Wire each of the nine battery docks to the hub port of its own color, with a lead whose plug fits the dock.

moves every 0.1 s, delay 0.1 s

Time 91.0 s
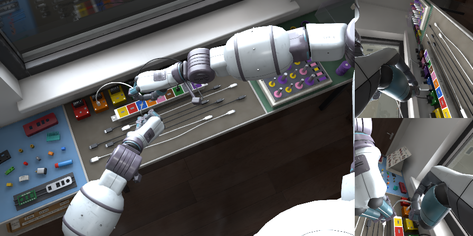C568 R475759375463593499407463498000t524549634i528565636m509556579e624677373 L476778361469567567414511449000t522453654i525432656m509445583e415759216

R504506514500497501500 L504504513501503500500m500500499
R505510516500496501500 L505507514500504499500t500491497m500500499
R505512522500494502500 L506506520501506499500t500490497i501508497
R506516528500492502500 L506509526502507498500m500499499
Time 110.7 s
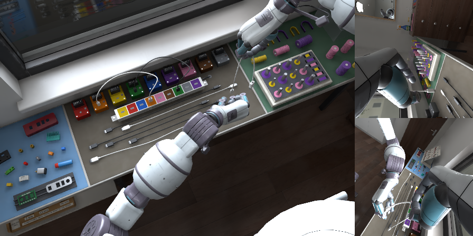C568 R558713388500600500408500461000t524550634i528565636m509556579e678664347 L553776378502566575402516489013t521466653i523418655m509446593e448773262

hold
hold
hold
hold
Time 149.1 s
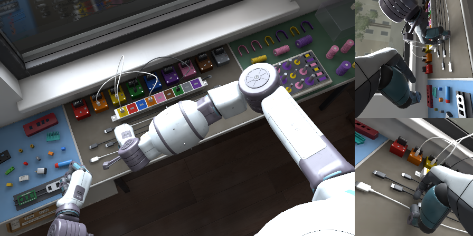C568 R454816350495600498471500596005t524540633i527576636m509555593e566719362 L415775311441566546450515415013t521466653i523418654m508445593e417733152

R501504496500498500500
R502507493500497500500
R503508493
R502506495
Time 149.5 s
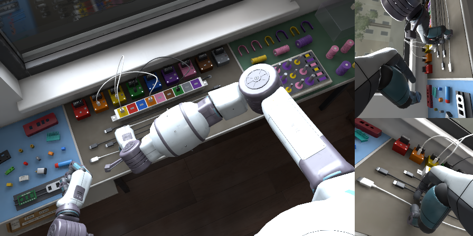C568 R455818348495600498469500595005t524540633i527576636m509555593e566720362 L415775310441566546450515415013t521466653i523418654m508445593e417733152

R501505496
R501504496
hold
hold
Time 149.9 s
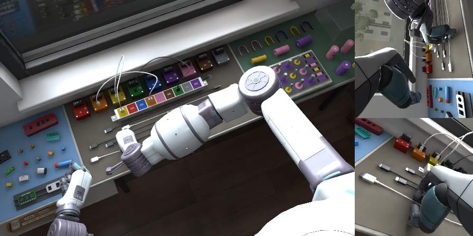C568 R455820346495600498469500595005t524540633i527576635m509555593e566722361 L415775310441566546450515415013t521466653i523418654m508445593e417733152

hold
R500501500
Rt500501500i500498500
R500501499t500505500i500495500
hold
R501501498i500495500
Rt500503500i501495500
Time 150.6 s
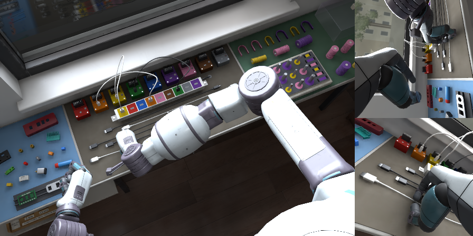C568 R455820346495600498469500595000t524544633i527572635m509555593e566722361 L415775310441566546450515415013t521466653i523418654m508445593e417733152

Rt500503500
R500501499t500503500i500496500
Rt500504500i500496500
Rt500504500i500496500
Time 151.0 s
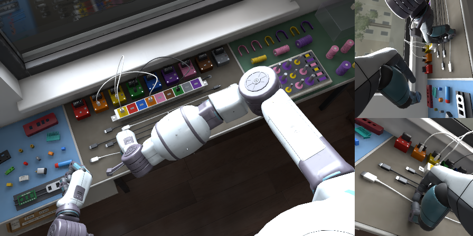C568 R455820346495600498469500595000t524547633i528567635m509555593e566722361 L415775310441566546450515415013t521466653i523418654m508445593e417733152

Rt500504500i500496500
Rt500505500i501496499
R500501500t500502499i500498499
R500499500t501506496i501494496m500499497
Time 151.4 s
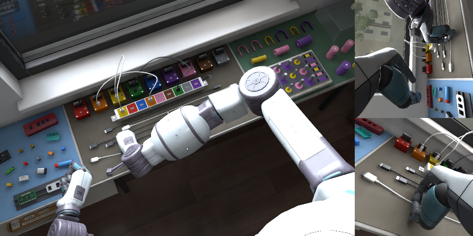C568 R455820346495600498469500595000t524549634i528566636m509555593e566722361 L415775310441566546450515415013t521466653i523418654m508445593e417733152

R501496500t501510494i502490494m500499496
R505487501500499500500t501511494i502489494e504489506
R510478502501497500500m500500496e510482510
R520472506501492500500m500500496e524475515
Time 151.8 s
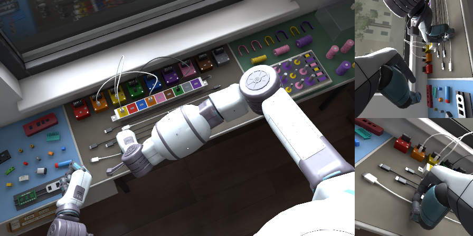C568 R456818345495600498468500595000t524549634i528565636m509554590e567721362 L415775310441566546450515415013t521466653i523418654m508445593e417733152

R529470508500487500500m500500496e537469519
R534468512500483500500m500500496e546464520
R535469512500481499500m500500496e549464518 L502501501
R535469512500481499500t501512493m500500496e550463515 L510501504500503500500
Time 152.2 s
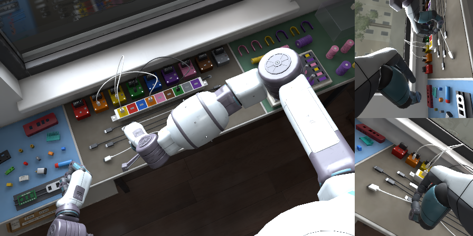C568 R467805349495600499453499588000t524549634i528565636m509554585e581708369 L415775310441566547450516415013t521466653i523418654m508445593e417733152

R535469512500481500500m500500496e551461511 L521501507500506500500
R535468512500481500500m500501497e552460507 L533500512500509500500
R535467512500481500500e551459503 L542501516500511500500
R536469512499482499500m500501499e550459500 L546502517500512500500e490507523
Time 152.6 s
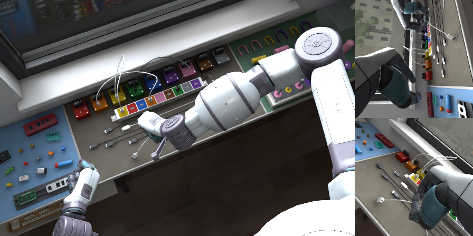C568 R482791354496600499430498571000t524549634i528565636m509555580e602692374 L424776314445566551444516419013t521466653i523418654m508445593e415733155

R536469512499482499500e548457497 L547502517499512500500e490508525
R535469512500481500500e546455494 L547502517499513499500e490508528
R534467513500481500500 L547501518500513499500e490509529
R535468512500481499500 L547502518500513499500e492511531
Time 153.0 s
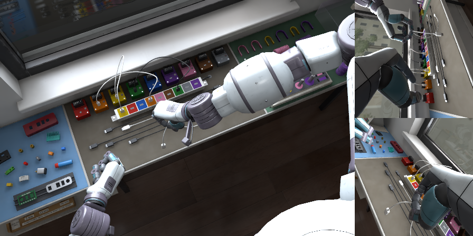C568 R497778359497600499413498550000t524549634i528565636m509556579e623675373 L444776321454566560430515430013t521466653i523418654m508445593e411737166

R535468512500481499500e539458484 L547502518500513499500
R533469511499482499500e532458483 L545502517500513499500
R532473511499483499500e518447483 L543502516500512500500
R527475511500485500500 L537501514500510500500
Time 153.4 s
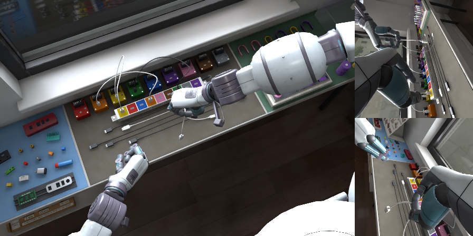C568 R512765363499600499403499525000t524549634i528565636m509556579e639656367 L465777329466565567419515444013t521466653i523418654m508445593e410743179

R522477510500488500500e512464484 L531501512499509499500
R520479509500489499500e526495488 L528501511499508499500
R523478509500488499500e543526489 L531501513500509499500
R530475510500485499500e553546487 L541503515500511499500
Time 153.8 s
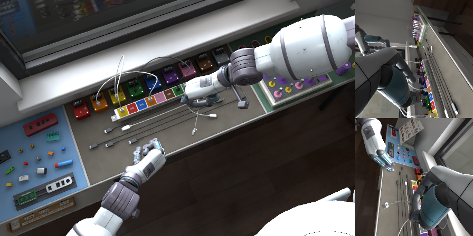C568 R522755367499600500400499505000t524549634i528565636m509556579e647643360 L479777335475566571412515455013t521466653i523418654m508445593e410749191

R533465513500483500500 L546499520500512500500
R531461512500482500500 L548500520499511500500
R523458509500484499500 L546501520500510500500
R515456506500487499500e512495491 L544500521500509499500
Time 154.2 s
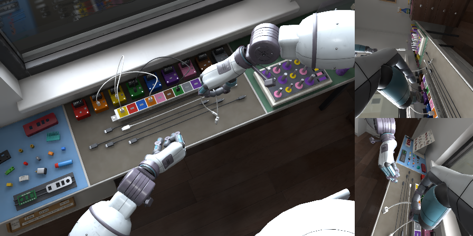C568 R536741371499600500402499481000t524549634i528565636m509556579e666656354 L499778343487566574406515470013t521466653i523418654m508445593e413756207

R509454504499489499500e506490494 L544499523500508499500
R505454503499491499500e500488497 L545498524500506500500
R502459502500494499500e497488499 L545497525499504500500
R501468501500496499500e496490500 L543497524499503500500
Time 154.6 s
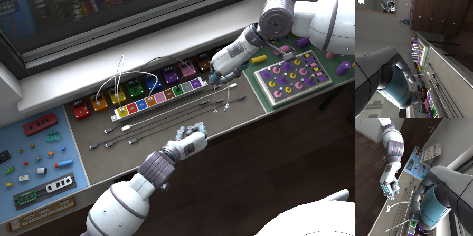C568 R540722372499600500406499465000t524549634i528565636m509556579e670654351 L518778352495565575403515481013t521466653i523418654m508445593e422765226

R500479501500497499500e497492500 L537496522
R499490501 L528496518
R499497500 L518498511
L508500504
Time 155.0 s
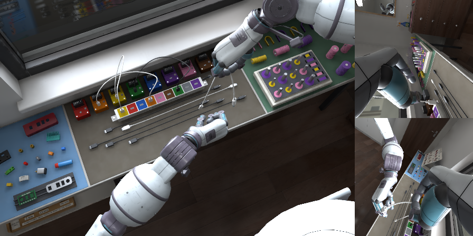C568 R541712373500600501408500461000t524549634i528565636m509556579e669650350 L534776362497566575403515483013t521466653i523418654m508445593e434771242

hold
hold
hold
hold
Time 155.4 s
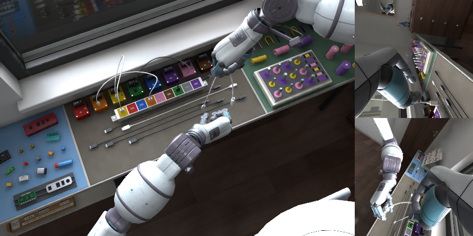C568 R540712373500600500408500461000t524549634i528565636m509556579e669650351 L536776363497566575403515483013t521466653i523418654m508445593e436772244

hold
hold
hold
hold
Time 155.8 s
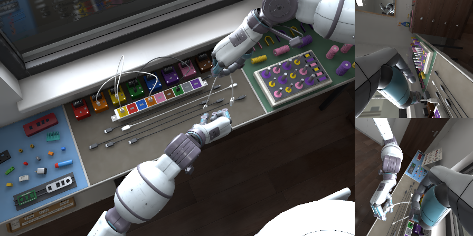C568 R540712373500600500408500461000t524549634i528565636m509556579e669650351 L536776363497566575403515483013t521466653i523418654m508445593e436772244

hold
hold
hold
hold
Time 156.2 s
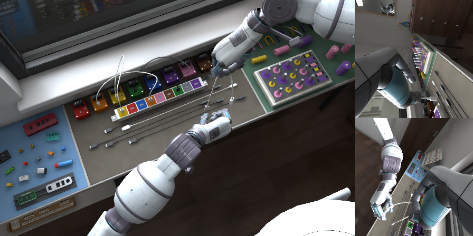C568 R540712373500600500408500461000t524549634i528565636m509556579e669650351 L536776363497566575403515483013t521466653i523418654m508445593e436772243

hold
hold
hold
hold
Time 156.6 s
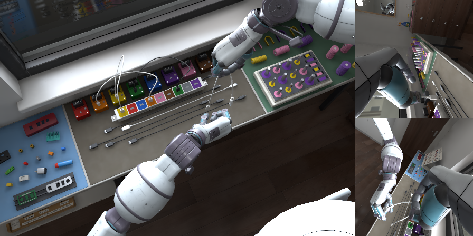C568 R540712373500600500408500461000t524549634i528565636m509556579e669650351 L536776363497566575403515483013t521466653i523418654m508445593e436772243

hold
hold
hold
hold
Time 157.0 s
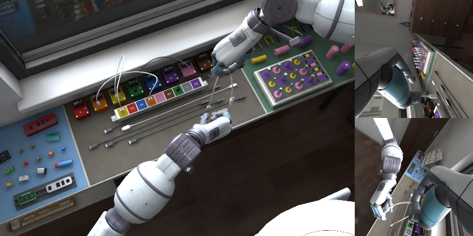C568 R540712373500600500408500461000t524549634i528565636m509556579e669650351 L536776363497566575403515483013t521466653i523418654m508445593e436772243

hold
hold
hold
hold
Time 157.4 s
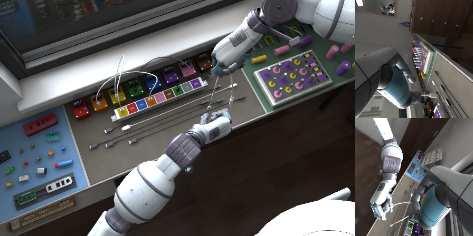C568 R540712373500600500408500461000t524549634i528565636m509556579e669650351 L536776363497566575403515483013t521466653i523418654m508445593e436772243

hold
hold
hold
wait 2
L499506505500503500500
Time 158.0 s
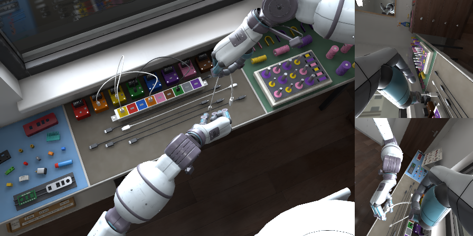C568 R540712373500600500408500461000t524549634i528565636m509556579e669650351 L536776363497566575403515483013t521466653i523418654m508445593e436772243

L498513511500505501500
L496518517500506502500
L496521518500507502500
L496518516500507501500
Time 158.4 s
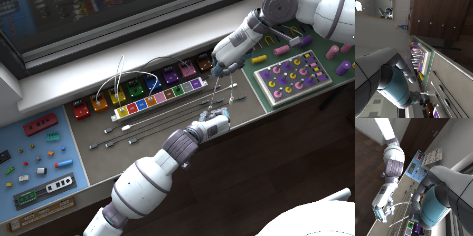C568 R540712373500600500408500461000t524549634i528565636m509556579e669650351 L536781367501566575402514489013t521466653i523418654m508445593e433769247

L497514512500505500500
L499507506500503500500
hold
hold
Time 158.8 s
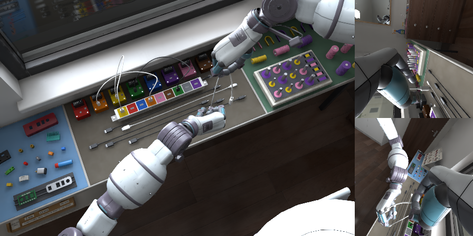C568 R540712373500600500408500461000t524549634i528565636m509556579e669650351 L535787372506566575401513496013t521466653i523418654m508445593e429764252

hold
L501503504500500499500t500499500
L503505508500500498500t500495500i500503500
L503505509
